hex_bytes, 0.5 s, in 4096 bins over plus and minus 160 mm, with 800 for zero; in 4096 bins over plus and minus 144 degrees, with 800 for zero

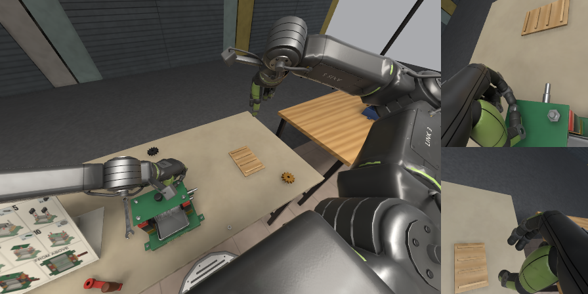R 111 266 423, -1 100 1, 12 0 99, 38, tips 15 21 124, 23 74 125, 6 73 125, -10 40 66, -21 39 59. L -147 465 256, 0 100 -1, -44 -1 -90, 2, tips 17 -34 106, 19 -58 107, 7 -44 64, -10 -42 57, -22 -41 52. Base. Head -28 47. Camera 1421, 0 73 68, 100 0 0

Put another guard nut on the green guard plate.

7F98008008008008009B18008008008008008008008008008008008008008008008017EF7FD8058008C4EC57F985C816800793815800800800800800800800800800800800800800800
